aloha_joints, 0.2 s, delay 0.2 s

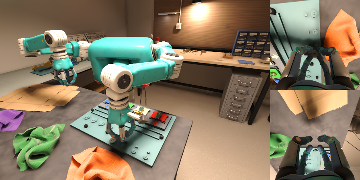R joints 93 58 -59 114 104 -101 -40, 409 -175 942, 0 0 -100, -47 88 -1, 23, tips 0 -19 123, 19 0 123, 0 18 123, -19 0 124. L joints 91 33 -63 50 -95 97 59, 622 183 864, 0 0 -100, 92 40 0, 19, tips 0 15 123, 16 0 123, 0 -17 123, -16 0 123. Torso joints 306. Base. Camera 955 319 1221, -86 -22 -46, -23 97 -3
[1.593, 0.568, -1.108, 0.874, -1.667, 1.693, 1.029, 0.15, 0.000, 0.015, 0.123, 0.016, 0.000, 0.123, 0.000, -0.017, 0.123, -0.016, 0.000, 0.123, 1.616, 1.004, -1.029, 1.981, 1.818, -1.764, -0.696, 0.19, 0.000, -0.019, 0.123, 0.019, 0.000, 0.123, 0.000, 0.018, 0.123, -0.019, 0.000, 0.124, 0.306, 0.000, 0.000, 0.000]

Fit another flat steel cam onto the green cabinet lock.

[1.538, 0.701, -1.096, 1.259, -1.620, 1.712, 0.583, 0.03, 0.000, 0.006, 0.118, 0.002, 0.000, 0.116, -0.001, -0.002, 0.115, -0.004, 0.000, 0.117, 1.616, 1.004, -1.029, 1.981, 1.818, -1.764, -0.696, 0.19, 0.000, -0.018, 0.123, 0.019, 0.000, 0.123, 0.000, 0.018, 0.123, -0.019, 0.000, 0.123, 0.305, 0.000, 0.000, 0.000]
